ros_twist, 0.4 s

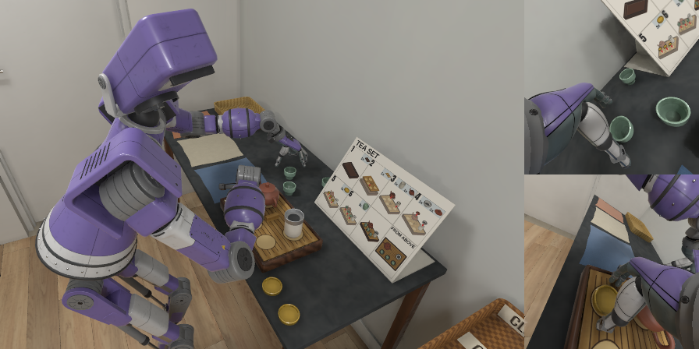R 341 173 821, 0 0 -100, 11 99 0, 74, tips 15 2 124, 24 91 125, 6 91 125, -10 40 65. L 584 375 832, 0 0 -100, -99 10 0, 96, tips 15 12 123, 24 -105 125, 6 -106 125, -10 -40 66. Base. Camera 185 -762 1636, 19 79 -59, 98 -21 3

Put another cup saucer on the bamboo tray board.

right_twist: {linear: {x: 0.015, y: -0.097, z: 0.051}, angular: {x: -0.01, y: 0.01, z: -0.20}}
right_gripper: {position: 0.075}
right_thumb: {thumb_x: 0.000, thumb_y: 0.000, thumb_z: 0.000}
right_index: {index_x: 0.000, index_y: 0.000, index_z: 0.000}
right_middle: {middle_x: 0.000, middle_y: 0.000, middle_z: 0.000}
right_ring: {ring_x: 0.000, ring_y: 0.000, ring_z: 0.000}
left_twist: {linear: {x: 0.000, y: 0.000, z: 0.000}, angular: {x: 0.00, y: 0.00, z: 0.00}}
left_gripper: {position: 0.096}
left_thumb: {thumb_x: 0.000, thumb_y: 0.000, thumb_z: 0.000}
left_index: {index_x: 0.000, index_y: 0.000, index_z: 0.000}
left_middle: {middle_x: 0.000, middle_y: 0.000, middle_z: 0.000}
left_ring: {ring_x: 0.000, ring_y: 0.000, ring_z: 0.000}
cmd_vel: {linear: {x: 0.000, y: 0.000}, angular: {z: 0.000}}
